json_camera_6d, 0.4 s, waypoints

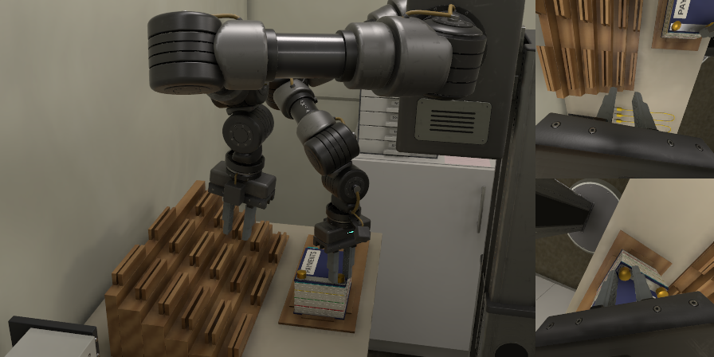R 149 197 1413, -1 92 38, -84 20 -50, 26. L -56 94 1267, -11 87 48, 92 27 -28, 28. Base. Camera 830, 0 -92 -38
{"right": {"position": [0.149, 0.197, 1.413], "rotation": [0.538, 0.325, -0.778, -0.843, 0.201, -0.499], "gripper": 0.026}, "left": {"position": [-0.056, 0.094, 1.267], "rotation": [0.375, -0.406, 0.833, 0.920, 0.273, -0.281], "gripper": 0.028}, "base": [0.000, 0.000, 0.000]}

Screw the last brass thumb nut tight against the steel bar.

{"right": {"position": [0.149, 0.197, 1.413], "rotation": [0.993, 0.045, -0.105, -0.114, 0.382, -0.917], "gripper": 0.026}, "left": {"position": [-0.056, 0.094, 1.267], "rotation": [0.375, -0.407, 0.833, 0.920, 0.273, -0.281], "gripper": 0.028}, "base": [0.000, 0.000, 0.000]}
